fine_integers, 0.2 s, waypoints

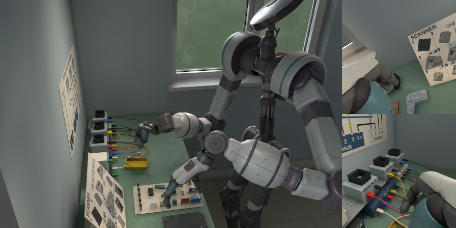R 562 -329 909, 49 -11 -86, -16 -99 3, 16, tips 24 33 134, 26 84 135, 9 54 92. L 604 273 1052, 0 0 -100, -100 0 0, 119, tips 21 13 152, 30 -130 154, 6 -130 154. Base. Camera 1069 1059 1911, -40 -78 -49, -89 46 1
56168,-32874,90864,29542,-2281,7936,1564,2384,3308,13355,2563,8389,13530,889,5433,9203,60422,27301,105189,22192,-22201,-3,11900,2138,1350,15194,2993,-12959,15360,581,-13011,15448,0,0,0

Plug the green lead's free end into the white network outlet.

50736,-33894,93014,29686,-306,8554,1594,2387,3281,13358,2535,8437,13513,891,5441,9162,60431,27326,105308,22214,-22213,-1,11900,2133,1347,15195,2996,-12955,15362,581,-13006,15449,-2,5,0
